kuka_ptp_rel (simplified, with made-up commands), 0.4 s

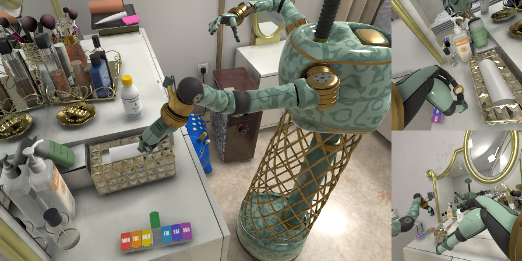R joints 147 84 43 130 -14 -20 -12, 342 -91 1208, -8 91 -41, 87 27 42, 81, tips 13 -10 103, 18 89 104, 3 90 105. L joints 77 5 -140 72 -33 104 -173, 505 354 1104, 12 -33 -94, -68 -72 16, 9, tips 14 -23 91, 15 -53 92, 5 -38 55. Torso joints 750. Camera 342 823 1614, 9 -72 -69, -99 -11 -1

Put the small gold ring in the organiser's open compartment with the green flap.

R: PTP_REL {A1 0.59, A2 -0.22, A3 -0.01, A4 -0.20, A5 -0.23, A6 -0.18, A7 0.81}
L: PTP_REL {A1 -9.23, A2 13.05, A3 0.44, A4 -4.00, A5 12.24, A6 -7.59, A7 -0.09}
L: GRIP(6.7)
L: SET_index({index_x 0.9, index_y 0.0, index_z -0.7})
SET_torso({t1 -2.5})
